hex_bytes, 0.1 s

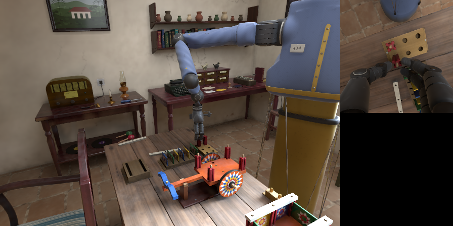R 153 584 1140, 1 100 -3, 3 -3 -100, 21, tips 0 -22 177, 15 22 178, -15 21 178. Base. Camera 676, -1 34 94, 100 4 0

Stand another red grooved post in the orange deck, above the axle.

7FB802811800800800DBE800800800800800800800800800800800800
